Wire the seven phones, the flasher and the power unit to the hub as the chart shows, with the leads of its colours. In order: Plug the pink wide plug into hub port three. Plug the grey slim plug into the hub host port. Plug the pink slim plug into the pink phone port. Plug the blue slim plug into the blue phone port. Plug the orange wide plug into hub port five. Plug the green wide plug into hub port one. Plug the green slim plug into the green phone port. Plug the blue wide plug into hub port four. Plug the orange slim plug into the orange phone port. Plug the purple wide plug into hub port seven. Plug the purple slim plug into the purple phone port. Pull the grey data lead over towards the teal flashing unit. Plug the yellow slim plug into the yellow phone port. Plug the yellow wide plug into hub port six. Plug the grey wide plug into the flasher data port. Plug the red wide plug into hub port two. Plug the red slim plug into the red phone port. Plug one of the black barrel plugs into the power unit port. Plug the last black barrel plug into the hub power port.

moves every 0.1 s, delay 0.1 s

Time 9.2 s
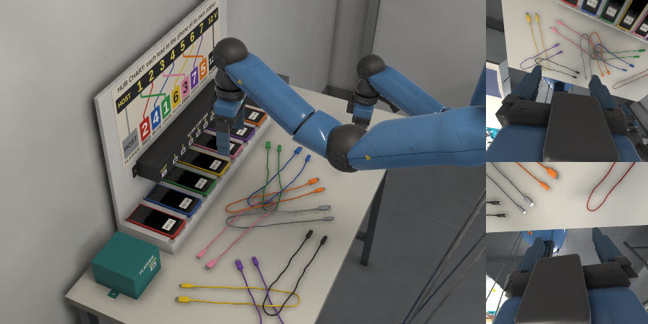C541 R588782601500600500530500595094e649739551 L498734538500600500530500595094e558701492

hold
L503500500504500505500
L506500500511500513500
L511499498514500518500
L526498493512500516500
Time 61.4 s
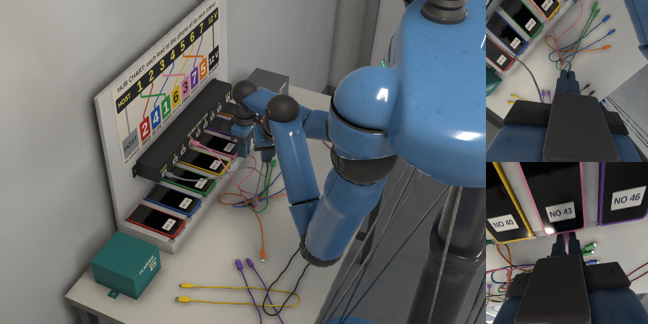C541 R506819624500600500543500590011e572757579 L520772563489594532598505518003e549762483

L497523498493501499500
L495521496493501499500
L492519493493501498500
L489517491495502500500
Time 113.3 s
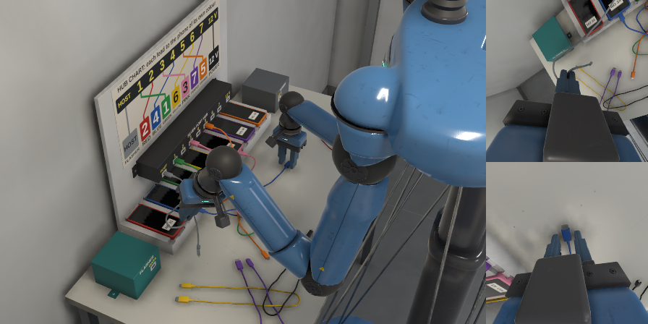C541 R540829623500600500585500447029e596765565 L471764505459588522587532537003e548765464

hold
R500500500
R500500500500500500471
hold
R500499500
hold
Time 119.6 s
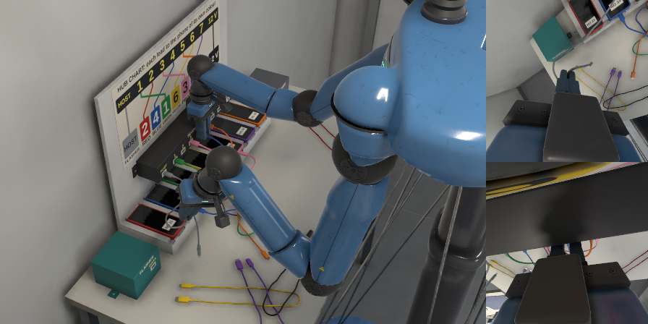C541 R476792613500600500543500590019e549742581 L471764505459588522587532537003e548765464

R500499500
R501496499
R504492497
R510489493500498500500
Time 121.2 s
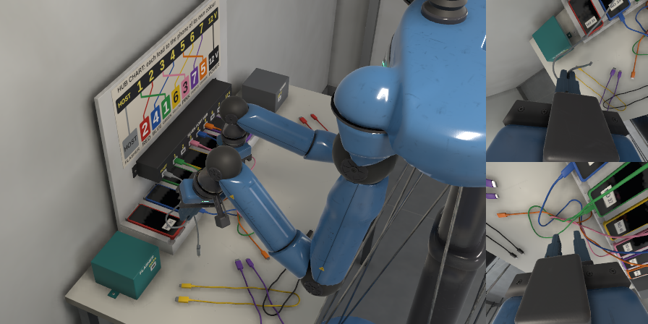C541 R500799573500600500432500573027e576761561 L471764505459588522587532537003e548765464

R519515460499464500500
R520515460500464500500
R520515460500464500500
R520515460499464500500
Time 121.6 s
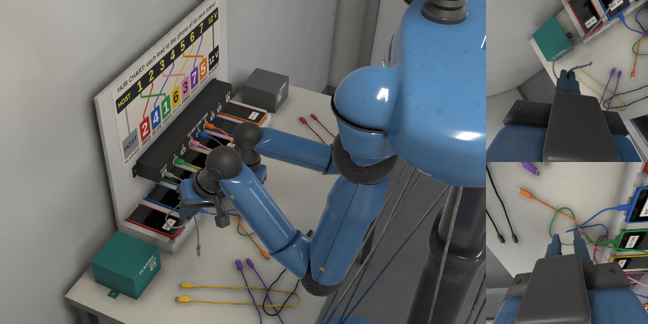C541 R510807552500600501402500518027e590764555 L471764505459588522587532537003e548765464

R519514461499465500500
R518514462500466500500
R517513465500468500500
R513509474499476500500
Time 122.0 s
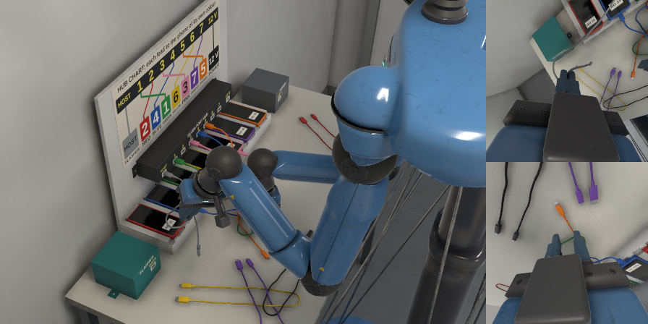C541 R518813535500600501406500465027e596765554 L471764505459588522587532537003e548765464

R509506483499485499500
R504503492500493499500
hold
hold
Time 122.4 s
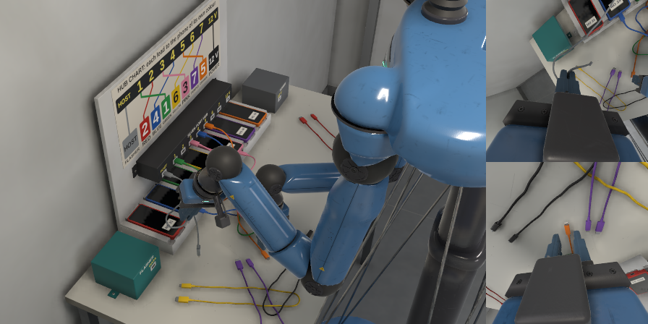C541 R522815529500600500415501447027e597765554 L471764505459588522587532537003e548765464

R499505502
R498511503
R497518506
R496523507
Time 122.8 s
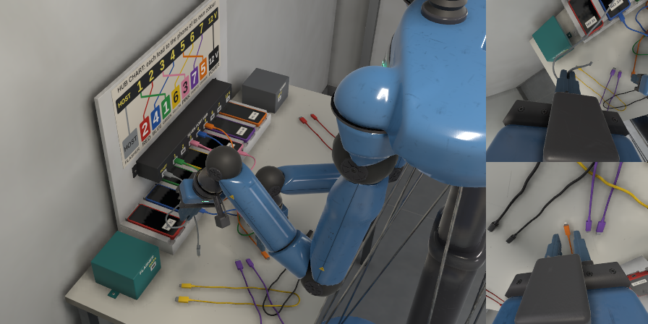C541 R521818529500600500415501447027e597765554 L471764505459588522587532537003e548765464

R497522505
R498518503
R500512502500499501500
R501507501
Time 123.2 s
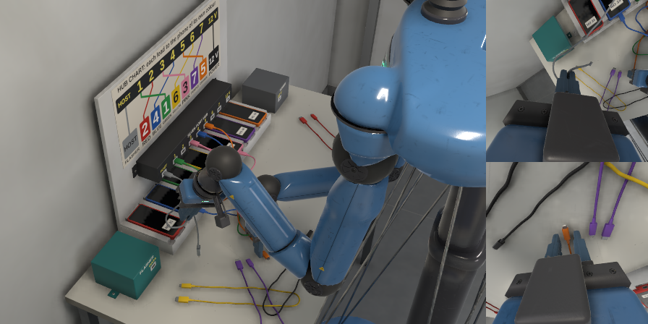C541 R520828532500600500415500447027e597765554 L471764505459588522587532537003e548765464

R500503500
hold
hold
R500500500500500500473
hold
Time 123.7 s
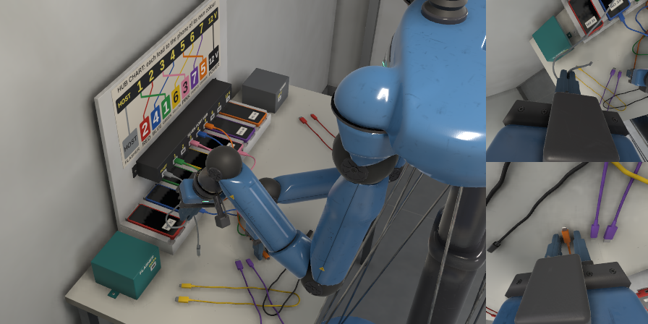C541 R520829532500600500416500446027e597765554 L471764505459588522587532537003e548765464

hold
hold
hold
hold
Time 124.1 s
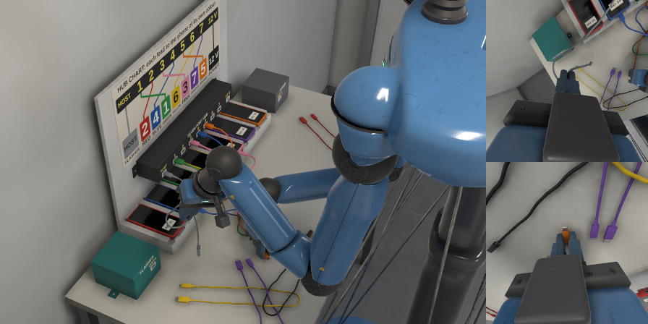C541 R520830532500600500416500446011e597765554 L471764505459588522587532537003e548765464

hold
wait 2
R501494500
R501488501500502500500
R502482506500506500500
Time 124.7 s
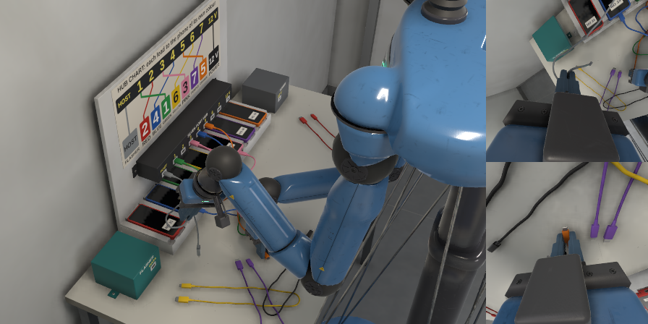C541 R520828532500600500415500447011e597765554 L471764505459588522587532537003e548765464

R505478512500511500500
R508479520500518500500
R511481526500525499500
R512482528500528499500
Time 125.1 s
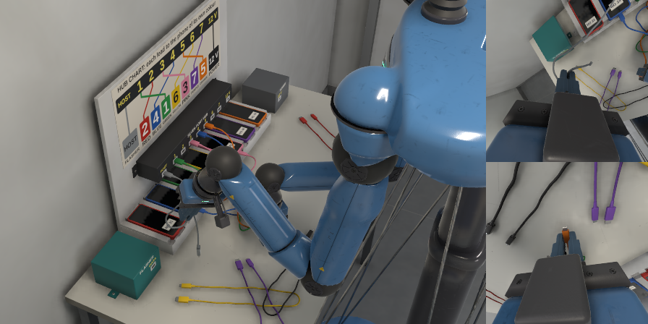C541 R523819539500600500406500467011e602766556 L471764505459588522587532537003e548765464

R512483530500529500500
R512484530501529500500
R512485530501529500500
R511486531501528500500
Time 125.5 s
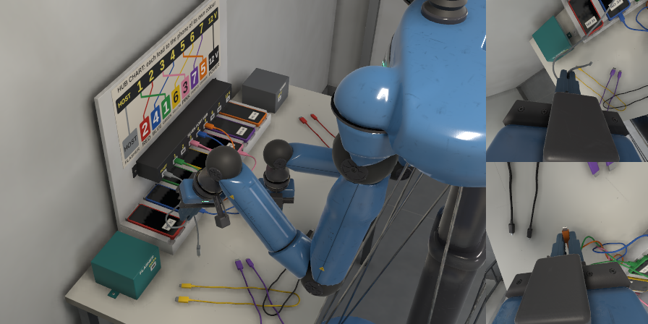C541 R528811552500600500401500512011e608766556 L471764505459588522587532537003e548765464

R511489532500526499500
R509493533500524499500
R508496534501523500500
R508498535501523500500
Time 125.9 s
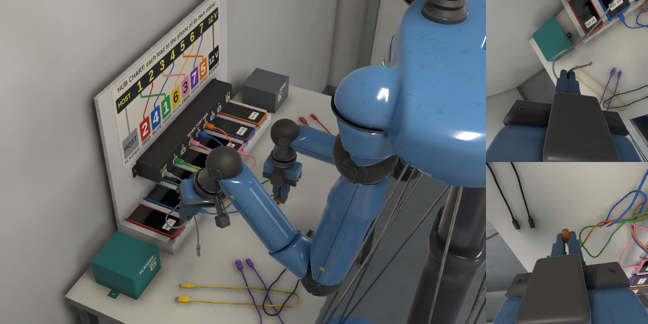C541 R532807565500600499411500546011e609766556 L471764505459588522587532537003e548765464

R508499536501522500500
R507498536501522500500
R507498535500522500500
R507499535500522500500
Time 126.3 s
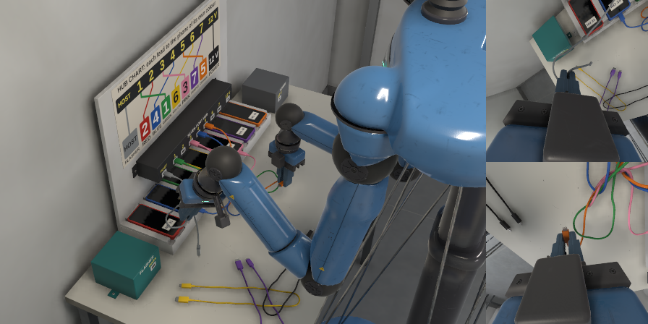C541 R536806583499600500436500577011e608766555 L471764505459588522587532537003e548765464

R507498536501522499500
R507498536501522499500
R507498535501522500500
R508498535501522500500
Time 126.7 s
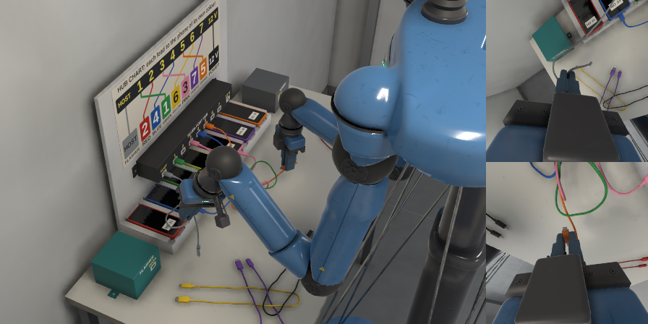C541 R539806599500600500466500594011e603766557 L471764505459588522587532537003e548765464

R508498535500521500500
R507498534500520500500
R506498531501519500500
R505499523501514499500
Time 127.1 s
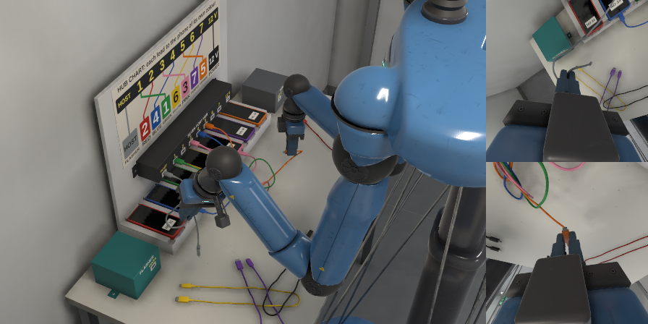C541 R542805614499600500498500600011e599765562 L471764505459588522587532537003e548765464

R503499514500509499500
R502499506500505500500
hold
hold
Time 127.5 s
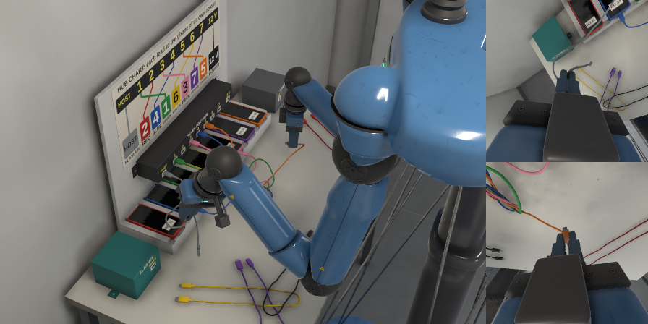C541 R543805620500600500510500599011e597765564 L471764505459588522587532537003e548765464

hold
hold
R499502506500501500500
R498504515500503500500
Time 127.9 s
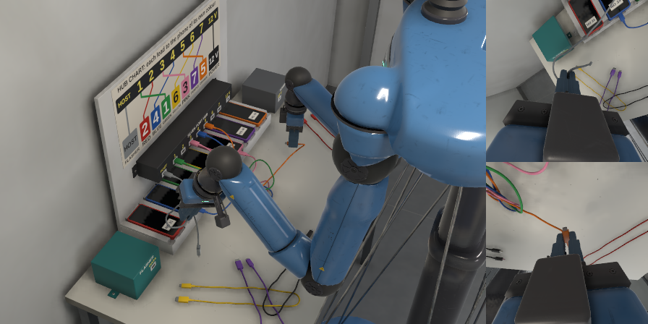C541 R543805621500600500511500599011e597765565 L471764505459588522587532537003e548765464

R496507526500507500500
R495509536501509500500
R494511543501510500500
R494512547500512500500
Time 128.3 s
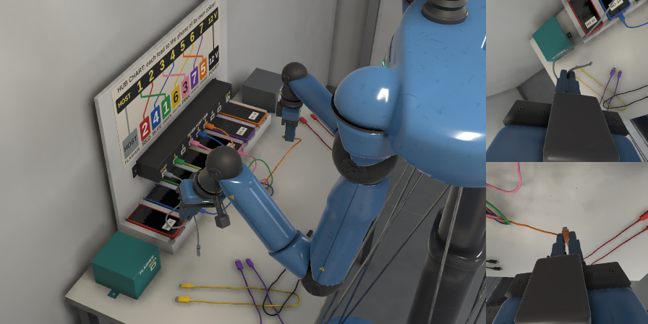C541 R541809636500600500523500597011e590763574 L471764505459588522587532537003e548765464

R494512547500512500500
R493511545501511500500
R490511540501509500500
R488511532501507500500
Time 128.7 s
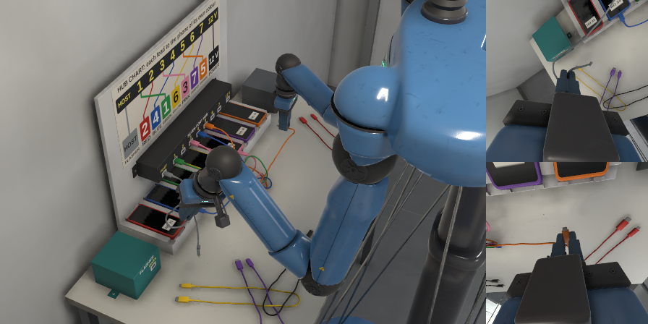C541 R537815656500600499539500592011e582756590 L471764505459588522587532537003e548765464

R486510523501505500500
R485508515
R488505508
R493503504
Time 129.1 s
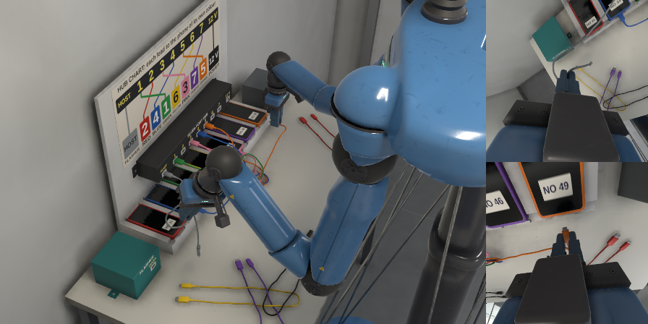C541 R531819663501600500543500590011e576750598 L471764505459588522587532537003e548765464

R497501502
R499500500
hold
hold
R497500502
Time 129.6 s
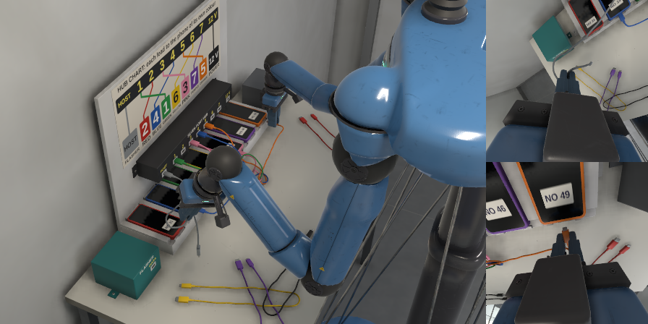C541 R530819664500600500543500590011e575750598 L471764505459588522587532537003e548765464

R493500504
R491499505
R491499504
R493500503500500501500
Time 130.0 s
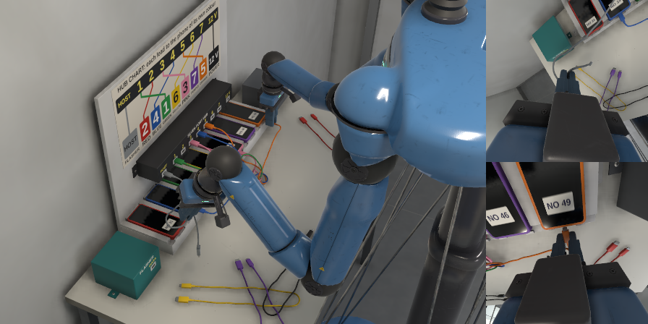C541 R527819665500600500543500590011e573747601 L471764505459588522587532537003e548765465

R493500504
R493500504
hold
hold
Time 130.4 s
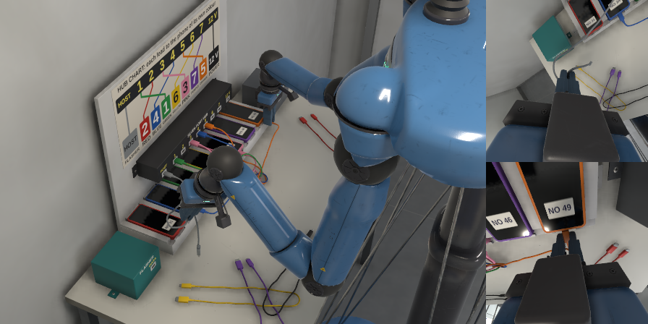C541 R527819666501600499543500590011e572746602 L471764505458588522587532537003e548765464

R493500504502500502500
R491501505502500503500
R490501505502499504500
R489501506
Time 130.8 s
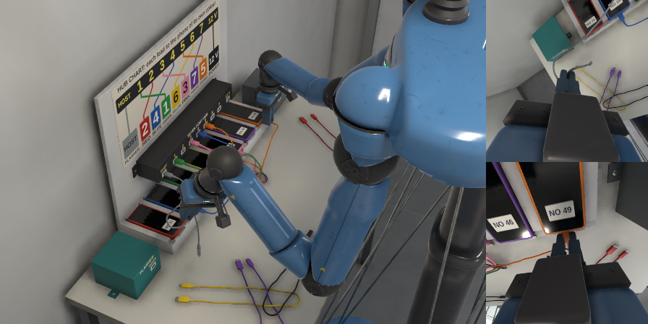C541 R526819666500600500543500590011e572746602 L471764505459588522587532537003e548765464

R489501506502500503500
R490501506
R496500503501500501500
R502500500500500499500
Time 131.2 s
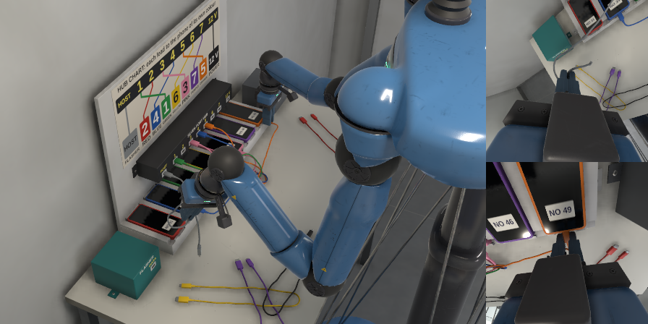C541 R526819666499600500543500590011e572746602 L471763505458588522587532537003e548765464

R503500499
hold
hold
hold
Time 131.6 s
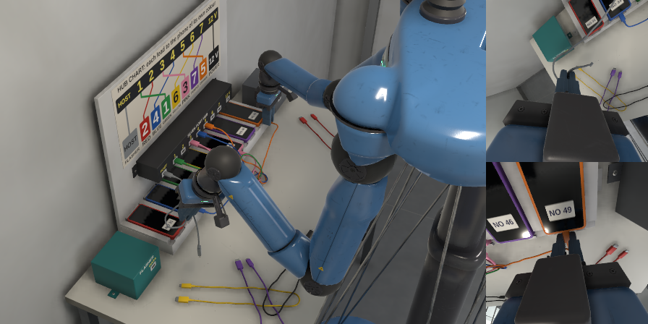C541 R526819666500600501543500590011e572747601 L470764505459588522587532537003e548765465

hold
hold
R501500500500500500512
hold
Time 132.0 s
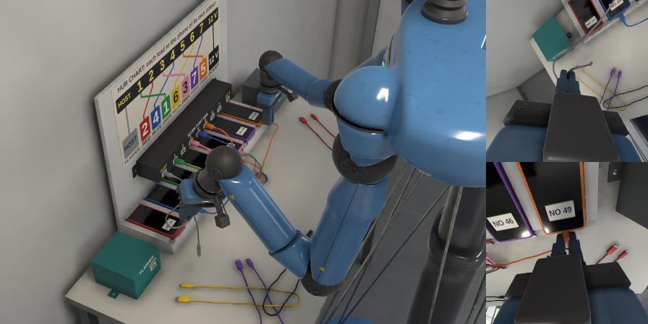C541 R526819666500600500543500590011e572747601 L471764505459588522587532537003e548765464

hold
hold
R500498499
R501495499
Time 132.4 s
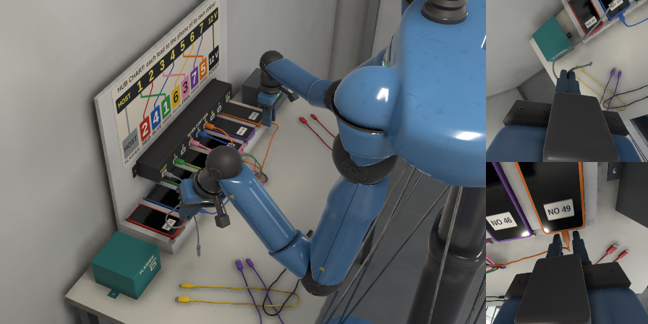C541 R527819666500600500543500590023e573747601 L471764505459588522587532537003e548765465

R504491497
R508485492
R509482483500502500500
R505481471500504500500
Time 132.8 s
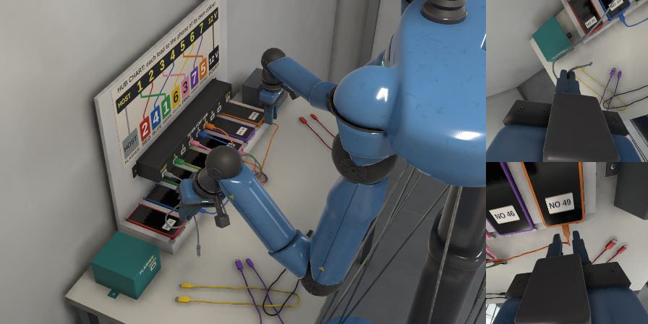C541 R528815664500600501543500590023e575750598 L471764505459588522587532537003e548765465

R499481461499506500504
R494482454499508499500
R490484450500509499506
R489485449500509500500
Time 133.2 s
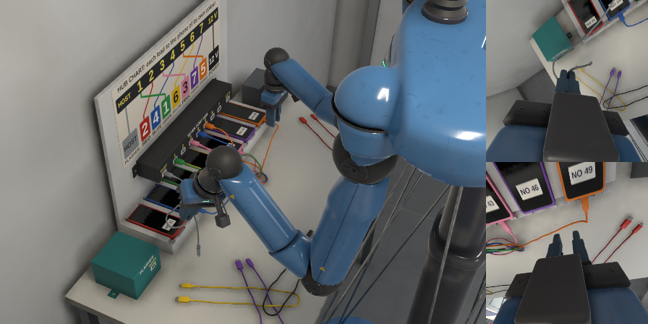C541 R528806645500600501553499585023e580758583 L471764505459588522587532537003e548765464

R489488449499509500500
R489494448499509500500
R489499448499509500500
R489504447499509500500
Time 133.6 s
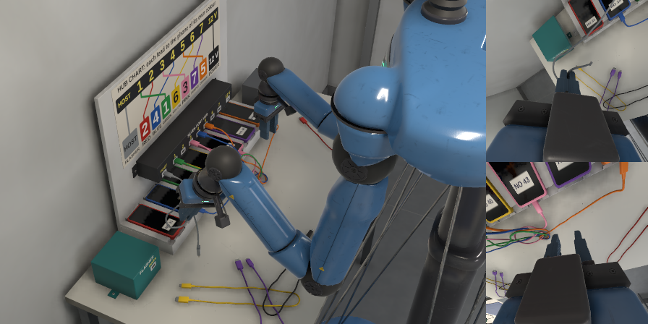C541 R523802622500600501564499577029e584762572 L471764505459588522587532537003e548765464

R488507447500508500500
R488508448500508500500
R488507448499509500500
R489507447499509501500
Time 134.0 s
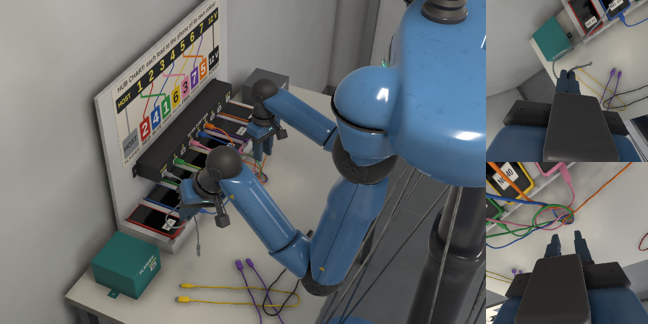C541 R518805599501600501573499568029e588764564 L471764505459588522587532537003e548765465

R489508447499509501500
R489508448499509500500
R488507448499509500500
R488507447500508500500
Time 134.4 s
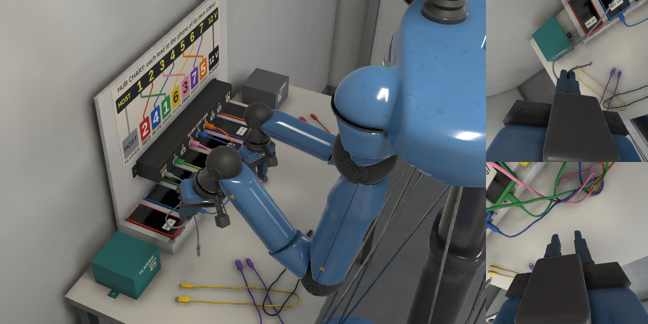C541 R514808576500600501582499557029e590765559 L471764505459588522587532537003e548765465

R488508447500508500500
R488508447499509500500
R488507448499509501500
R488507448499509501500
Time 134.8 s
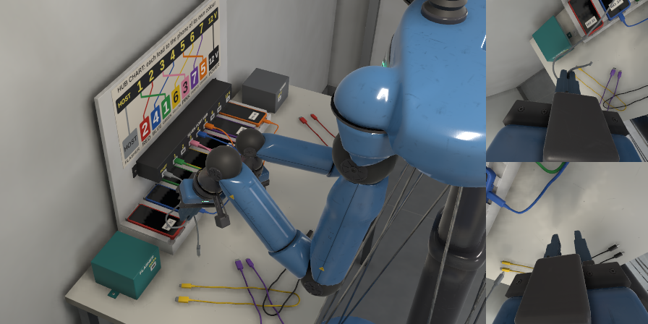C541 R508811552500600501589499545029e587764555 L471764505459588522587532537003e548765465

R489507448499509500500
R489507450499508500500
R490506458499506500500
R493504470500505500500
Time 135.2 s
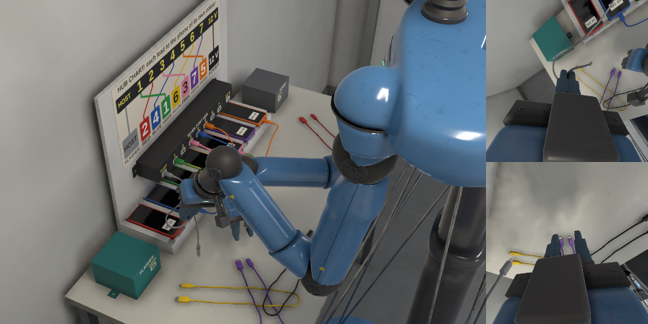C541 R504815530500600501594499534029e580762549 L471764505459588522587532537003e548765465

R496502483
R499500493499501501500
hold
hold
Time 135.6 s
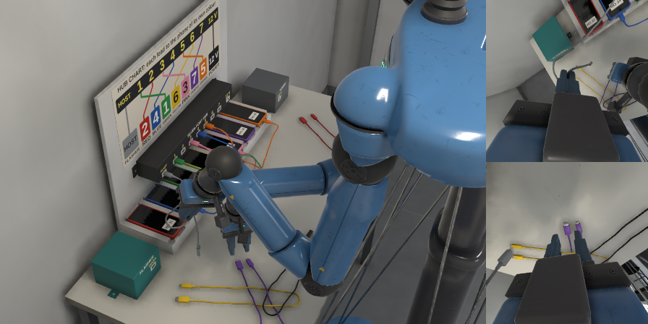C541 R503815523500600500595500530029e579762548 L471764505459588522587532537003e548765464

hold
R500503499500500500495
R500507498
R500511497
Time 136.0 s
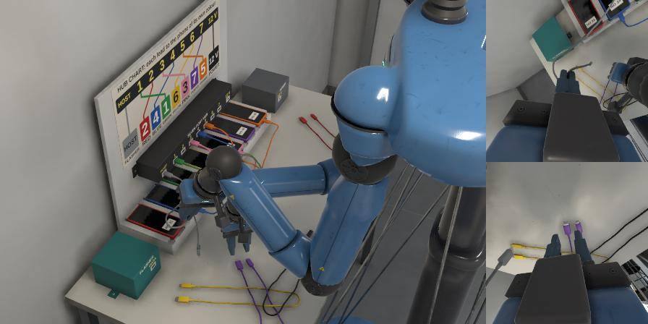C541 R503816523500600500595500530029e579762548 L471764505459588522587532537003e548765464

R500514496
R500515495
R500516495
R500516496
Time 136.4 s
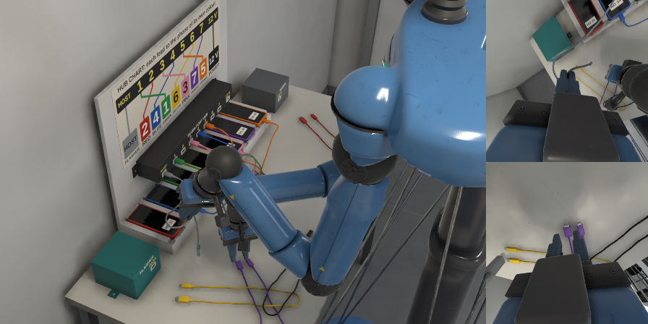C541 R503823521500600500595500530024e578761547 L471764505459588522587532537003e548765464

R501515497
R501512499
R501508500500500500476
R501504501
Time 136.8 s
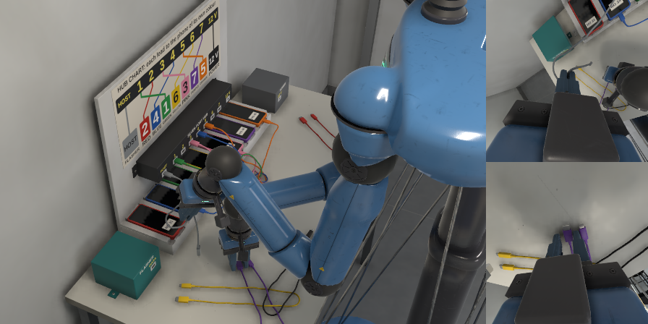C541 R503829520500600500595500530024e578761547 L471764505459588522587532537003e548765464

R502500501
hold
hold
R500500500
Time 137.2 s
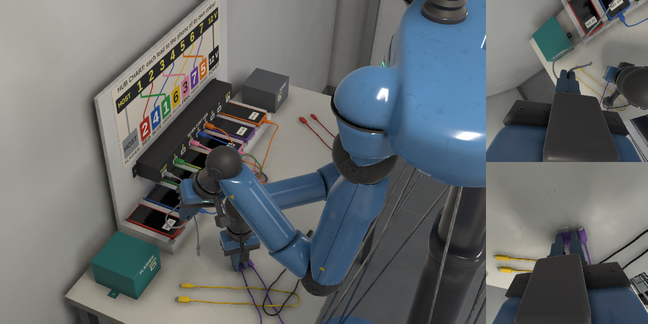C541 R503830521500600500595500530015e578761547 L471764505459588522587532537003e548765464

hold
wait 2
R500494500
R501487502
R505481509
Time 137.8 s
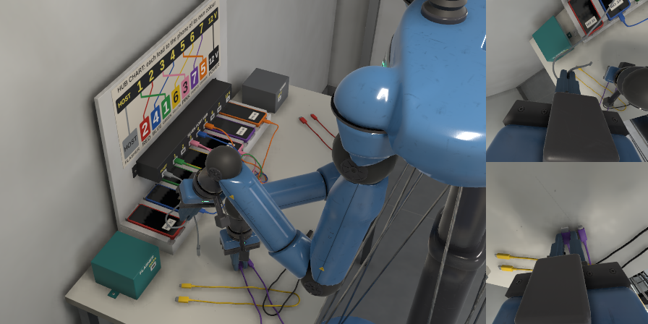C541 R503828521500600500595500530015e578761547 L471764505459588522587532537003e548765464

R509478516
R514479524500501500500
R518481530500502500500
R520483533500502499500
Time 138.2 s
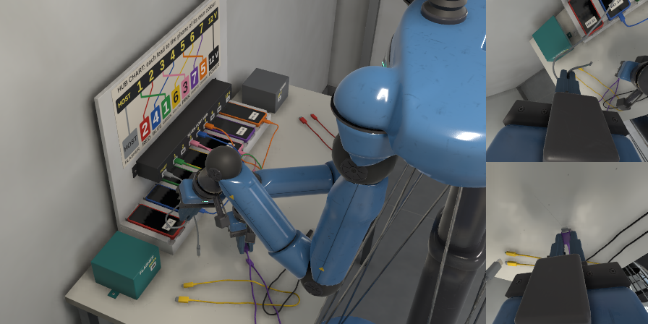C541 R509817531499600500596501529015e587764552 L471764505459588522587532537003e548765464

R520484534501502499500
R520485533
R520485533500501500500
R518485534500500500500
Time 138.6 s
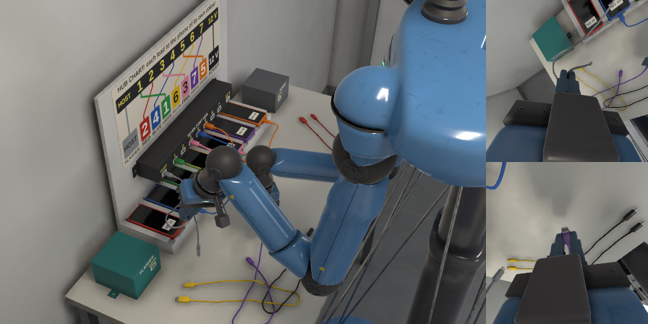C541 R518810546500600500596501527015e597765555 L471764505459588522587532537003e548765464

R517486536501498499500
R515487537501494499500
R512487538501491500500
R510488539502490504500
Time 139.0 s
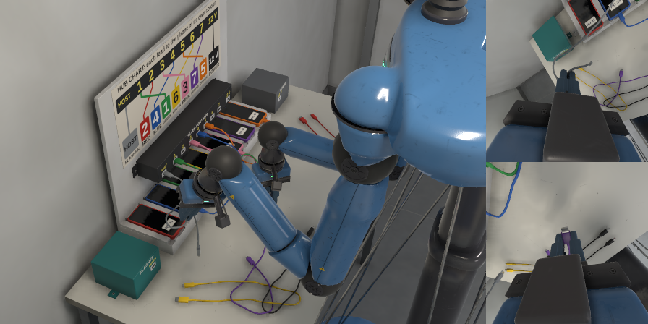C541 R524805561500600500595500533015e601766556 L471764505459588522587532537003e548765464

R509488540502490506500
R509488540502490504500
R510488539503490502500
R510489540505490503500
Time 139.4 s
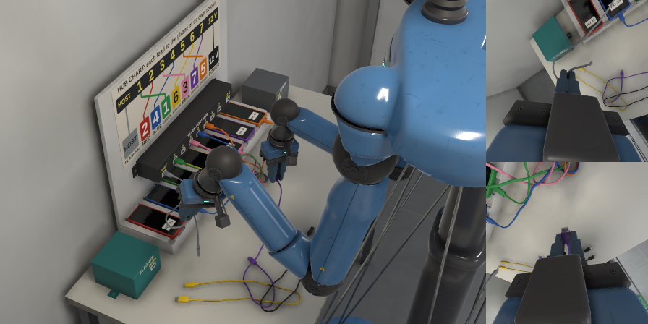C541 R529799581493600502587505549015e605766556 L471764505459588522587532537003e548765464

R509488540506490505500
R509488540505490503500
R510488540504489500500
R510488541506489501500
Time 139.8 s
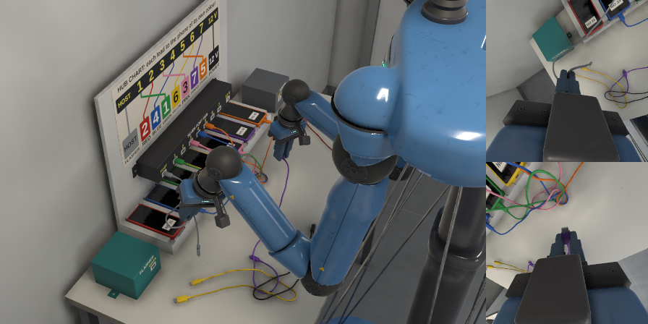C541 R533794599488599507578505563015e604766557 L471764505459588522587532537003e548765464

R509488540508490503500
R509488538507491502500
R509489534505492499500
R507492525503494498500
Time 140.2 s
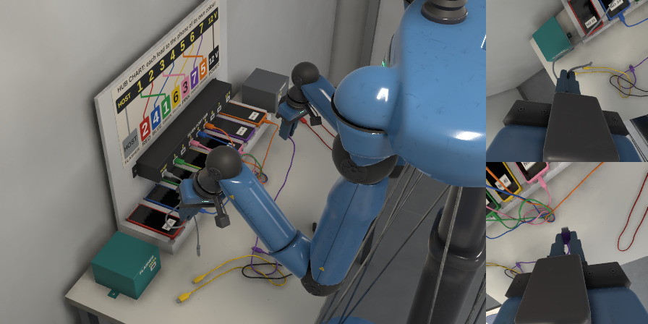C541 R538788616484598514568501573015e601766560 L471764505459588522587532537003e548765464

R504495516502496498500
R502498508
R501499502
hold
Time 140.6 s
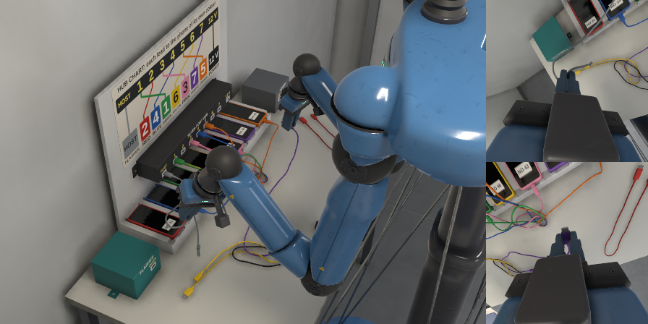C541 R539787620485598515565498576015e599765562 L471764505459588522587532537003e548765464

hold
hold
hold
hold
